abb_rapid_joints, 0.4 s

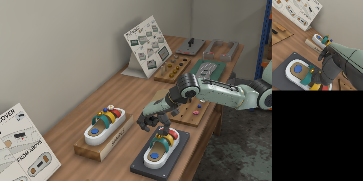R joints -57 25 89 -25 -86 39, 485 499 117, 0 0 -100, 97 23 0, 18, tips 23 31 129, 23 82 131, 8 53 90, -14 48 79. Torso joints 697. Base. Camera -125 1301 879, 57 -66 -49, -77 -64 -4
MoveAbsJ [-57.4,25.5,88.8,-25.0,-86.0,39.3], vmax, fine, tool0;
g_MoveTo 17.7;
Set_thumb [22.6,30.5,129.1];
Set_index [23.1,81.9,130.6];
Set_middle [8.1,52.7,89.7];
Set_ring [-13.7,48.2,79.3];
Set_torso [697.0];
Set_base [0.0,0.0,0.0];

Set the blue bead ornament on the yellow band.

MoveAbsJ [-54.0,20.9,98.8,-23.7,-90.0,35.0], vmax, fine, tool0;
g_MoveTo 11.7;
Set_thumb [22.7,35.3,127.4];
Set_index [24.1,77.6,129.1];
Set_middle [8.1,52.5,86.2];
Set_ring [-13.7,49.2,76.4];
Set_base [-0.2,0.0,0.0];
